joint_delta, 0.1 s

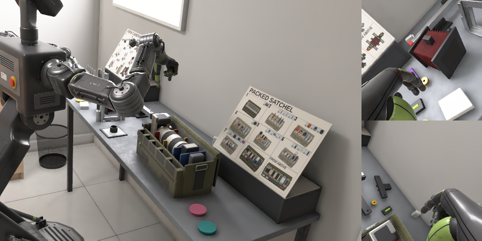R joints 112 87 -80 121 87 -74 27, 421 -349 364, 17 3 -98, 97 17 17, 41, tips 15 8 124, 15 85 126, 6 44 74, -10 41 66, -22 39 59. L joints 70 74 -81 97 88 -44 -8, 499 359 102, -1 0 -100, -87 48 1, 61, tips 15 -9 125, 23 -84 126, 6 -85 125, -10 -40 66, -22 -39 60. Torso joints 428. Base. Camera -651 -1400 814, 70 61 -38, 69 -72 12

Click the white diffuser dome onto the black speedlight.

R500500500500500499500501t500500500i500500500m500500500r500500500l500500500 L456488487480484554496500t500500500i500500500m500501500r500500499l501500501 B500500500
